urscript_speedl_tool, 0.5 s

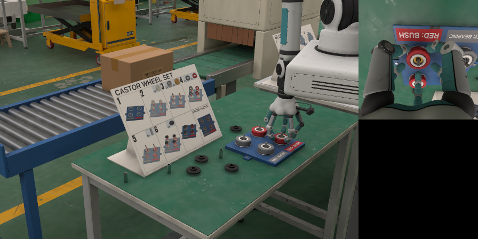R 387 676 1459, 0 100 0, -100 0 7, 67, tips 0 -41 147, 40 -13 147, 25 34 147, -24 33 147, -39 -13 147. Base. Camera 722, 0 39 92, 100 -1 0

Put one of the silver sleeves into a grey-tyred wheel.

speedl(in_tool([0.001, 0.000, -0.050, 0.00, 0.00, 0.00]), a=5)
rq_move(147)
set_thumb([0.000, 0.000, 0.000])
set_index([0.000, 0.000, 0.000])
set_middle([0.000, 0.000, 0.000])
set_ring([0.000, 0.000, 0.000])
set_little([0.000, 0.000, 0.000])
set_base([0.000, 0.000, 0.000])
